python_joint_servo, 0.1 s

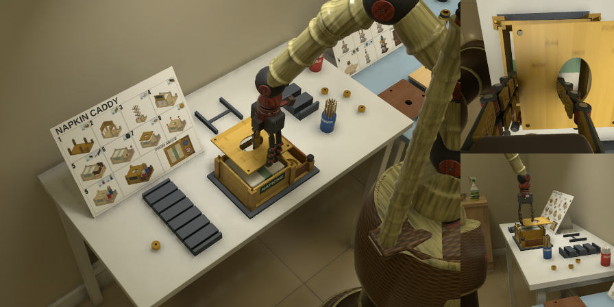R joints -41 14 28 106 0 30 -67, 408 324 143, 1 1 -100, 95 30 1, 59. Torso joints 287. Base. Camera -622 863 1447, 61 -25 -75, -38 -92 0
arm.servo_j([-0.708, 0.252, 0.482, 1.857, -0.001, 0.532, -1.163])
arm.gripper.move(0.059)
torso.move(0.287)
base.move(0.000, 0.000, 0.000)

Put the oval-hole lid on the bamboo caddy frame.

arm.servo_j([-0.718, 0.244, 0.489, 1.870, 0.010, 0.524, -1.162])
arm.gripper.move(0.050)
